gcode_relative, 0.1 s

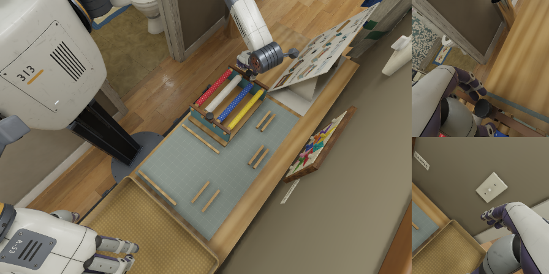R 445 -231 436, 0 0 -100, 100 0 0, 96, tips 15 -12 123, 21 106 124, 4 106 125, -13 107 122, -28 104 102. L 500 426 138, 1 0 -100, 63 -78 0, 44, tips 15 -18 124, 24 -76 126, 6 -76 125, -10 -40 66, -22 -39 60. Base. Camera 593 -128 802, -18 32 -93, 90 44 -2

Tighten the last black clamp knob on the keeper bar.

T2 G91 G1 X0.1 Y-1.7 Z-1.1 A-0.4 B0.2 C2.7 S43.8
